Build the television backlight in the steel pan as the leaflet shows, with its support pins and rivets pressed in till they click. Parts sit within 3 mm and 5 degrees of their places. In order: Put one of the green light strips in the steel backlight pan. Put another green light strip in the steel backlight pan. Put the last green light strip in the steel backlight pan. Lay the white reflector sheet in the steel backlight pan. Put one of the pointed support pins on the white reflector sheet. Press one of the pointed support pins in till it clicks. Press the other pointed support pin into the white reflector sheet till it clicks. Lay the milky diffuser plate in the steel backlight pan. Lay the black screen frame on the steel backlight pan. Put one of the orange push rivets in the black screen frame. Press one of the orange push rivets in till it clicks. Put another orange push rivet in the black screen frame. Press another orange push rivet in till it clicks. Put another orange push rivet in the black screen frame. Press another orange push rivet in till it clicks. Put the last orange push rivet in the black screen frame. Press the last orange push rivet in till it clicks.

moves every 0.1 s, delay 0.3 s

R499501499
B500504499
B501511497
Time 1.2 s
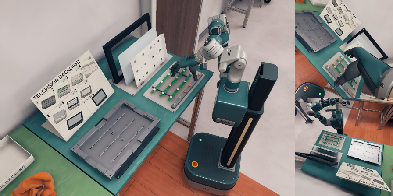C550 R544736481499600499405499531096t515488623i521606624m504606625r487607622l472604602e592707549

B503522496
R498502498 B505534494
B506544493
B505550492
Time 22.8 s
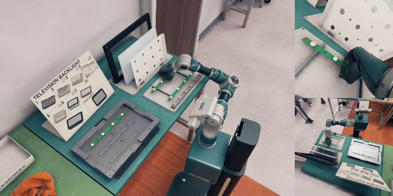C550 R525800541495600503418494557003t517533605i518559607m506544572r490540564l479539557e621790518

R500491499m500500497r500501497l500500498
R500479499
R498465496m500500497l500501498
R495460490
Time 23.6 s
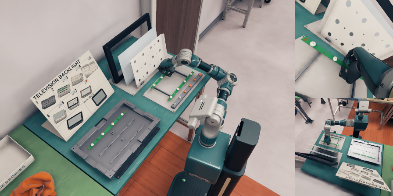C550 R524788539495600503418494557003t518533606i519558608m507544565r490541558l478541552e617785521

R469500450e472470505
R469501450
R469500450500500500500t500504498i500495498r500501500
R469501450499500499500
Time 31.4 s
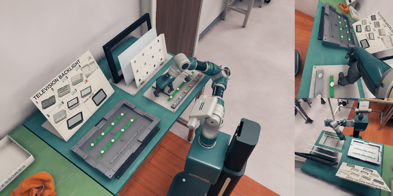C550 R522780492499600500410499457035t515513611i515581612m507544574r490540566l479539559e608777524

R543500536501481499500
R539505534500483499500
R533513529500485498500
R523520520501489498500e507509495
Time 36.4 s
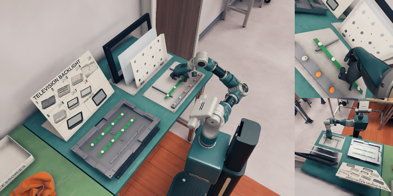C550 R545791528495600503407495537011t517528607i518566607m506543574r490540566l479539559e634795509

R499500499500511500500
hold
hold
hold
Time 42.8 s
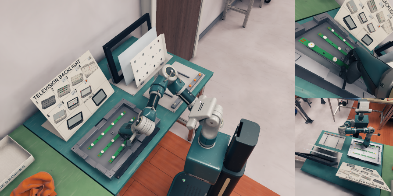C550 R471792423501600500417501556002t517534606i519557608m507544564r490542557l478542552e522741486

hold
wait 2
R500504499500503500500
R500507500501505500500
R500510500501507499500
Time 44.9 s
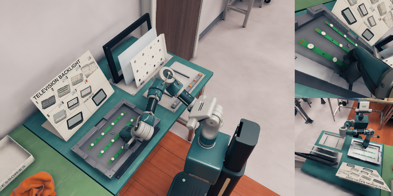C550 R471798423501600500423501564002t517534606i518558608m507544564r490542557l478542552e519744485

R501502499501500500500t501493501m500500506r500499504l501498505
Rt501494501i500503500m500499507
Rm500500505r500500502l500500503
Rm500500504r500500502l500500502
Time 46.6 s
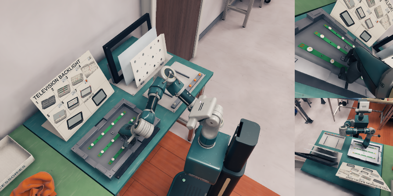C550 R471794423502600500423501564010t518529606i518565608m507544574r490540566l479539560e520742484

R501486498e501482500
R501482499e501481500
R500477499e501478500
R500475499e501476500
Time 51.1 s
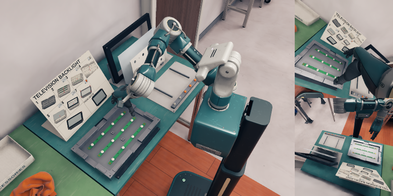C550 R471724423502600500423501564096t517490624i523605625m506598626r490540566l479539560e520671484

R502501502t500510501i500496501m500495500
R505502512t500515502i500491501m500489501
R509504524499500499500t500516501i500488500m500487500
R514506537498500498500t499513500i500489500m500488500
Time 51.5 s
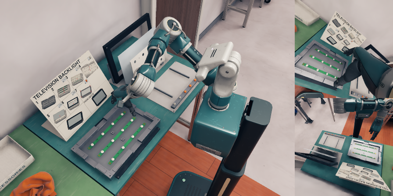C550 R471724423502600500423501564096t515487623i523605624m506607625r490540566l479539560e520671484

R517507546498499498500t500512500i500489500m500488500
R518507550498499498500t500512500i500488500m500488500
R518507550t500513500i500489500m500488500e542514541
R518507550499500498500t500511500i500488500m500488500e545514537
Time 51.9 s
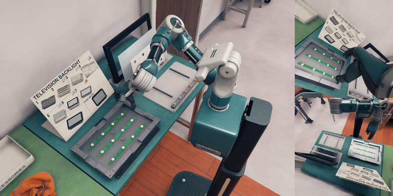C550 R474725432503600499423503564072t515505624i523592625m506593625r490540566l479539560e526674493

R518506549499499498500t500509500i500488500m500488500e547516534
R518507549499499498500t500498500i500498500m500499500
R518507550499500498500t500504499i500498499m500498499r500500499l500500498
R517507551498500498500t500501500i500496500m500496500r500500501l500500499
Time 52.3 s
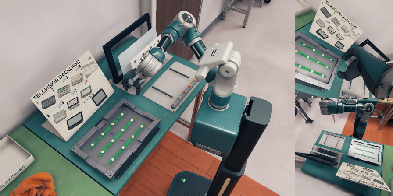C550 R481728454505600496423506563042t515520624i523578626m506577625r490540566l479539560e542680510

R517506551498500498500t500504500i500495500m500495500r500500501
R516506551499499498500i500496500m500496500r500500501l500500501
R516507550499499498500t500504500i500499500m500499500r500500499e545518509
R515507550t500499500r500501500e544516506
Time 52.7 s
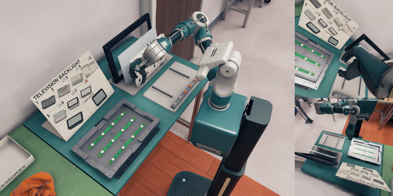C550 R488730475508599494422510562032t515524624i523571625m506571625r490540565l479539559e561689522

R515506550499500499500t500502500i500499500m500499500
R515506551499500499500t500499500r500500501
R514506552499500499500
R514506552499500499500
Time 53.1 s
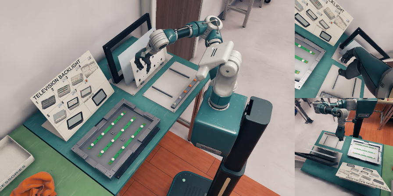C550 R494733496511599492422513561026t515527624i523568625m506568625r490540566l478539560e579697527

R514506551499499498500r500500499
R514506551
R514505551500500499500
R513505551499500499500
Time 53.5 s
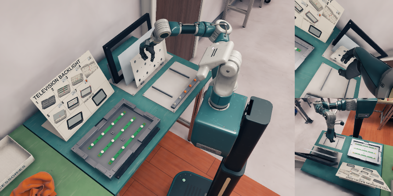C550 R500735518512599490422516561026t515526624i523567625m506567625r490540567l478539560e592704527

R509506550e503499499
R497507547500500499500t500501500
R485506542500500499500
R474507534
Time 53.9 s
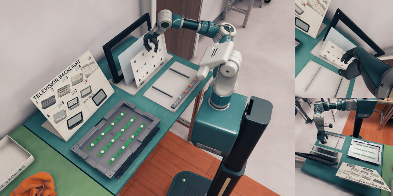C550 R505737540515598488422519560026t515526624i523567625m506567625r490540566l478539560e597707526

R471509526
R479513515
R490515506
R497510500
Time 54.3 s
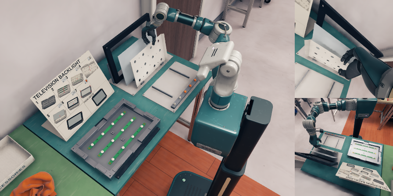C550 R501740558516598487422521559025t515527624i523567625m506567625r490540566l478539560e590705527

hold
R500500497500500500500
hold
hold
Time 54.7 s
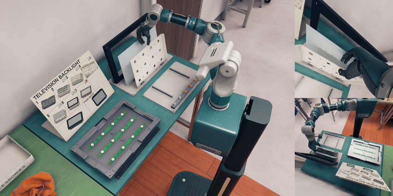C550 R495745563516598487422521559025t515527624i523567625m506567625r490540566l478539560e583705528

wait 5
R501506497501499500500
R502513496
R504518496
R504518497
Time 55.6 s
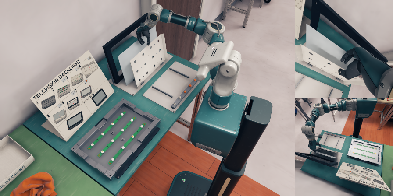C550 R494745563516598487422521559025t515527624i523567625m506567625r490540566l478539560e583705528

R503516497
R503514497
R502508497
hold
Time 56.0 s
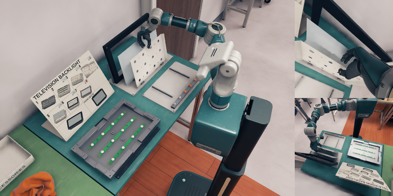C550 R495751562517598488422520559025t515527624i523567625m506567625r490540566l478539560e585707528

hold
hold
Rt500505500i500496500m500496500
hold
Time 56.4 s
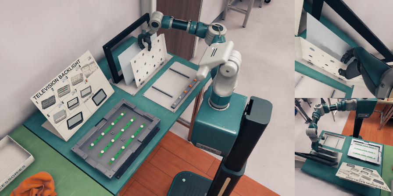C550 R496755562517598488422521559025t515527624i523567625m506567625r490540566l478539560e586709528

Rt500505500i500496500m500495500
Rt500504500i500495500m500495500
Rt500504500m500495500
Rt500504500i500495500m500495500
Rt500504500i500495500m500495500
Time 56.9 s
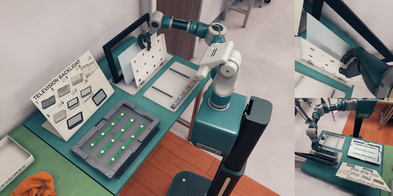C550 R496755562517598488422521559014t515532624i523562625m506561625r490540566l478539560e586709528

Rt500504500i500495500m500495500
Rt500504500i500495500m500495500
Rt500504500i500495500m500495500
Rt499505500
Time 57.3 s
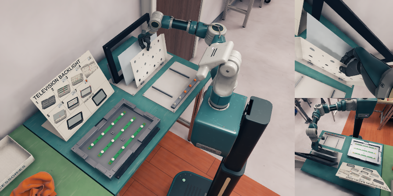C550 R496755562517598488422521559004t515537624i523556625m506556625r490540566l478539560e586709528

Rt500505498i500498499m500498499
Rt501511496i499497498m500496497r500500497l501501498
Rt502515494i498494497m499494496
Rr500500497l501501497
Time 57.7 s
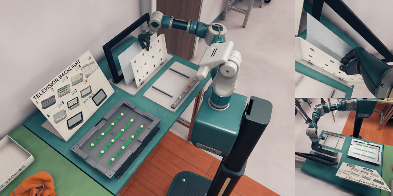C550 R496755562517598488422520559000t515539625i524552626m506552626r490540566l478539560e586708528

R501494498500501500500i499493497m499493496r500500497
R501483498501503500500l500500498
R503472494501502500500r500500497l500500498
R507467486501499499500e503489499
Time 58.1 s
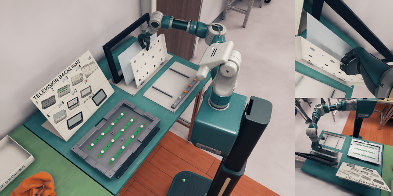C550 R496754562517598488422521559000t515541624i523552625m505552625r490540562l479540557e586708528

R511471477500493498500m500493497r500501497l500501498
R514480468500486497500
R516489463499481497500r500501498l500501498
R517492461499480497500
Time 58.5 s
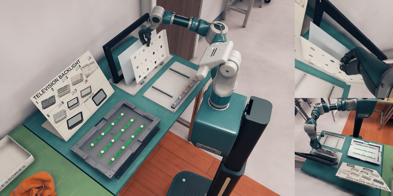C550 R498744558517598489422520559000t515541624i524552625m505552625r490540560l479540555e587706528

R517493461499480497500r500501498l500501498
R517493461499480497500
R516492461498479497500
R516492460498479497500
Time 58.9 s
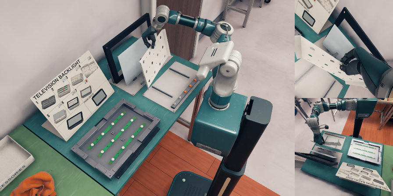C550 R505739544523597494411524538000t516541624i524552625m506552625r490541557l478541552e594706527

R515493461499480497500
R513494461499480496500
R508497462500480495500
R500500463501480495500
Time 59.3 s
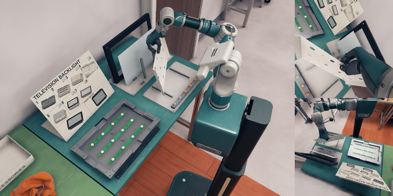C550 R511736529528596500405528511000t516541624i524552625m506552625r490542556l478542551e599707526

R494503465502481495500e483490502
R490504466502481494500
R488504466503481494500
R487505466503481494500
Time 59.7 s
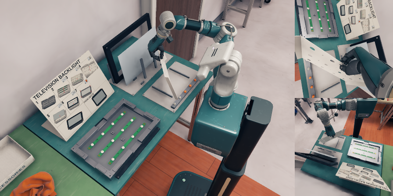C550 R514734515533594510407534485000t516541624i524552625m506552625r490542556l478542551e597706526

R487505466503481494500
R488505466503481494500
R488505466504481494500
R488505466504481494500e466487496
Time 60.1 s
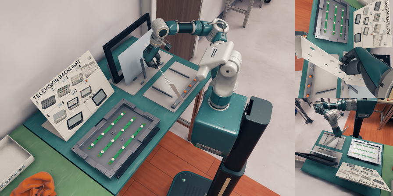C550 R509736502536590523418543462000t516540624i524552625m506552625r490542556l478542551e587702527

R488506466504481494500
R489506466504482495500
R489507467505482496500
R489508467506482496500
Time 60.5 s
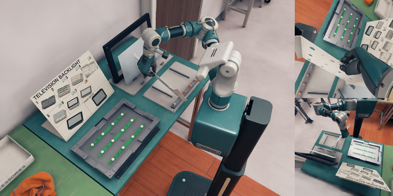C550 R504738489535585538435552445000t516540624i524552625m506552625r490542556l478542551e572697526

R490508467507481497500
R490509467508481498500e464488483
R490509467508482498500
R490509467508482498500
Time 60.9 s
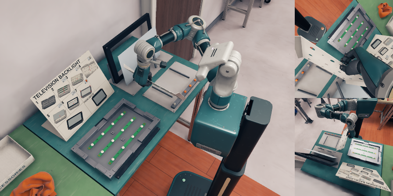C550 R499740477529580553454560435000t516540624i524552625m506552625r490542556l478542551e556694522

R490509467508482498500
R491509468508482498500
R491509468508482498500
R491509468508481498500
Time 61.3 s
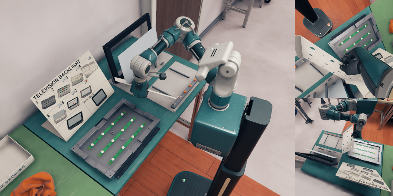C550 R494744464515572568474569433000t516540624i524552625m506552625r490542556l478542551e541690514

R490509469508481499500
R490510470507481500500e474495471
R490511473507481501500
R490513475506481502500
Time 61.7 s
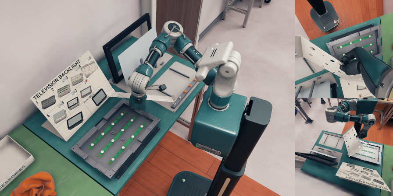C550 R490747452498563577493577437000t516540624i524552625m506552625r490542556l478542551e526689503

R490515478505481502500
R490515479505481503500
R490514479505481503500
R490515479505481503500
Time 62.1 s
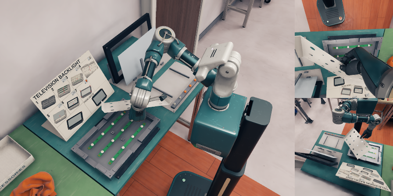C550 R484751441476555580508583445000t516540624i524552625m506552625r490542556l478542551e516688492

R490515479505481504500
R489515480505480504500
R490515480506480503500
R490514481505481503500t502514495m500492496r499501500
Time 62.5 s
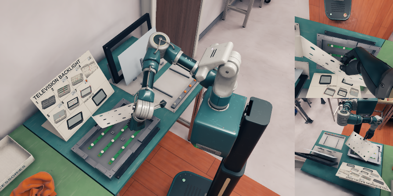C550 R478757432450547572519588456000t516540624i524552625m506552625r490542556l478542551e509691482

R491513483504484503500
R493510487503488502500
R496507492502492501500
R499503496501496501500
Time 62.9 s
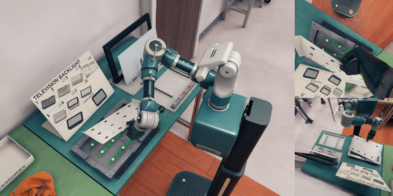C550 R474762425432541561525591467000t516540624i524552625m507552625r490542556l478542551e506692476

hold
R501500499
hold
hold
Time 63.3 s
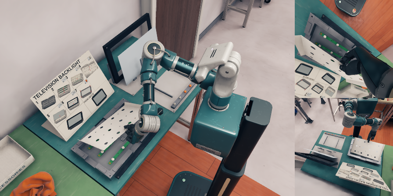C550 R472764422426538555526592472000t516540624i524552625m507552625r489543556l478542551e505693474

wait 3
R501501500
Rt502515494
hold
hold
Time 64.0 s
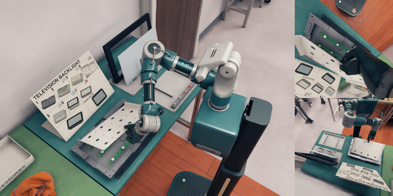C550 R472764422426538555526592472000t516540624i524552625m507552625r489543556l478542551e505693474

R500510500502498499500
R500518501504497498500e497504495
R500523501504496497500e496506494
R500522500504496497500e496508495
